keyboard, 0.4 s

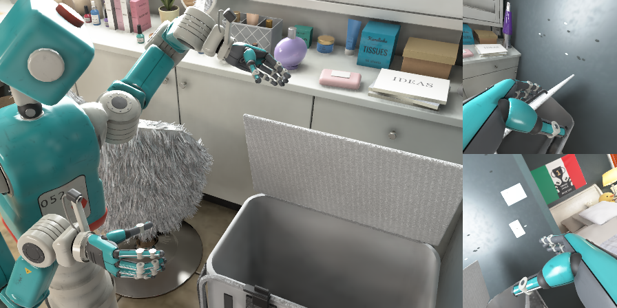R -113 462 425, 93 2 36, 36 -17 -92, 63, tips 10 -8 81, 14 69 82, 3 70 83, -8 70 80, -19 69 68. L 68 348 697, 50 38 -78, -77 -23 -60, 60, tips 10 4 82, 14 -65 83, 3 -67 83, -8 -67 80, -18 -66 69. Camera 1425, 0 59 81, 100 1 0

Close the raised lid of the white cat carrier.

R> d12 f23 w6 k8 q3 j2 L> d29 f37 w34 k6 q4 j13 x17 index 0 3 0 middle 0 6 0 ring 0 4 0 little 0 3 2
